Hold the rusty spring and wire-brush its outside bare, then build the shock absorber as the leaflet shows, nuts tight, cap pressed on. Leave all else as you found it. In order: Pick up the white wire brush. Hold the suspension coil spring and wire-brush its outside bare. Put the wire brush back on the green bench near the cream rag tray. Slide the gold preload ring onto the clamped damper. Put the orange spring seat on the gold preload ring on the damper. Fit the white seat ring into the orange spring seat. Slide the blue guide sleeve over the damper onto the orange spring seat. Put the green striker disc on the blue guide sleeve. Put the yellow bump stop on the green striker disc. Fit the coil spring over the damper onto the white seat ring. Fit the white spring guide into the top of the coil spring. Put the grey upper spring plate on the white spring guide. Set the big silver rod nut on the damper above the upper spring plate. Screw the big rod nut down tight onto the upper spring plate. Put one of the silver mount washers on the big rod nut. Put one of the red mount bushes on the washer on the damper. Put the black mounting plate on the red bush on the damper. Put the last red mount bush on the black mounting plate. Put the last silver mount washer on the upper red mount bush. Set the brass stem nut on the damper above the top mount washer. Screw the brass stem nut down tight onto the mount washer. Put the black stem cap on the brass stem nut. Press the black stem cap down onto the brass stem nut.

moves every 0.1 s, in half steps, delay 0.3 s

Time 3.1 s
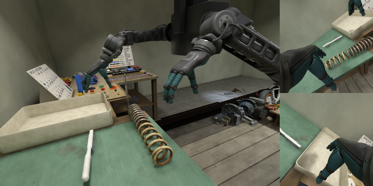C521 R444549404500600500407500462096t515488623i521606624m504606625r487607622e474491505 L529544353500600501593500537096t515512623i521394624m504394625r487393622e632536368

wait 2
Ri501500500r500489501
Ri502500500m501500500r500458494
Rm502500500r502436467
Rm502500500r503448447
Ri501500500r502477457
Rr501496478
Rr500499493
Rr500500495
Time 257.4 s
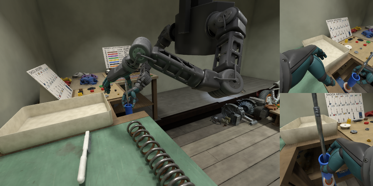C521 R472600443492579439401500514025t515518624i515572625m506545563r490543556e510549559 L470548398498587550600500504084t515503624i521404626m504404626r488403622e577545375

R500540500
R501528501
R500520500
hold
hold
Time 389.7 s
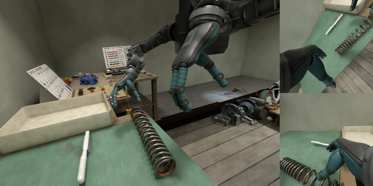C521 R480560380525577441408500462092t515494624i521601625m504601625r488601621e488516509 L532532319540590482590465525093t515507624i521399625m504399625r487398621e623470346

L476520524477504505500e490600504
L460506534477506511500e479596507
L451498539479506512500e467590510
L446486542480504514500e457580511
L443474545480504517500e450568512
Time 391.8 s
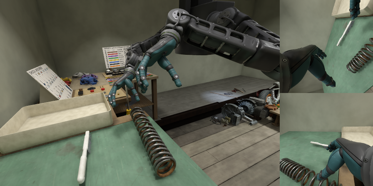C521 R477557382523577441408498462092t515494624i521601625m504601625r488601621e486514513 L510532340517579441596500527082t515499626i521404627m504401625r487401621e606525352

R426450578498502513500e474466579 L467572577m500499500
R433462588498500516500e479472587 L467572577t500503499
R445482601498500516500e489488597 L468572579
R458502608498502516500e499500607 L468572576
R475520614498502516500e510512610 L471566570
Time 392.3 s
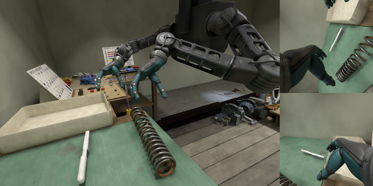C521 R457543400513579440408487463092t515494624i521601625m504601625r488601621e479505532 L502550359516579441596500527087t515504625i521402626m504402625r487401621e597537361

R490530616498502516500e520516612 L477556559
R506536615498502516500 L484538541
R514540615500500517500 L490522524
R521540613500500517500 L496510510
R526540612498502516500
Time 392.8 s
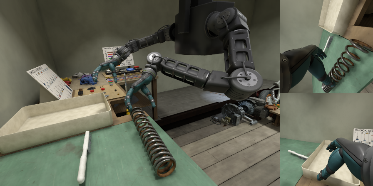C521 R449545427501579438410474465092t515494624i521601625m504601625r488601621e481507556 L495566377516579441596500527088t515504624i521402626m504402625r487401621e589545370

R531540609498502516500e563506598 L500500500
R534540606498502516500e565496593
R531538601498500516500e567492583
R529534589498500513500e561488569 L500500500
R522524562498500510500e542488543
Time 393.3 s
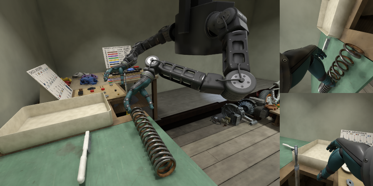C521 R455556461487577438416458466092t515494624i521601625m504601625r488601621e499511589 L494569380516579441596500527088t515504624i521402626m504402625r487401621e588547372

R512514535499500507500
R504506516500500503500
hold
hold
hold
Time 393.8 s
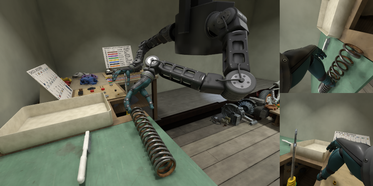C521 R461563478479575437420450467092t515494624i521601625m504601625r488601621e509509600 L494569380516579441596500527088t515504624i521402626m504402625r487401621e588547372

hold
L500512500
L500524500500502500500
L500538500
L499544499
L500546500
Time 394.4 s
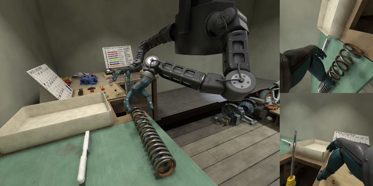C521 R461563479479575437420450467092t515494624i521601625m504601625r488601621e509509600 L493571380516579441596500527088t515504624i521402626m504402625r487401621e588547373

L500544500
L500542500
L500540500
L500536500
L500528500
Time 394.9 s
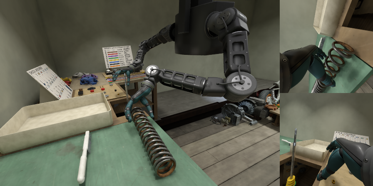C521 R461563479479575437420450467092t515494624i521601625m504601625r488601621e509509600 L493582380516579441597500526088t515504624i521402626m504402625r487401621e591549375

L500514500
hold
hold
Lt500495500i500504500m500505500r500506500
hold
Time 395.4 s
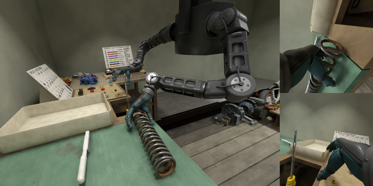C521 R461563479479575437420450467092t515494624i521601625m504601625r488601621e509509600 L493589380516579441597500526088t515504624i521402626m504402625r487401621e592550376

Lt500495500i500504500m500505500r500506500
Lt500496500i500504500m500505500r500506500
Lt500495500i500504500m500505500r500506500
Li500504500m500505500r500506500
Lt500496500i501504500m500505500r500506500
Lt500496500i501504500m500505500r500505500
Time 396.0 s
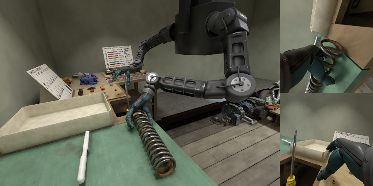C521 R461563479479575437420450467092t515494624i521601625m504601625r488601621e509509600 L493589380516579441597500526075t515498624i521408626m504409625r487410621e592550376

Lt500496500i500504500m500505500r500505500
Lt500496500i500504500m500505500r500505500
Lt500496500i500505500m500505500r500505500
Lt500496500i500504500m500505500r500505500
Lt500496500i500505500m499500500r500505500
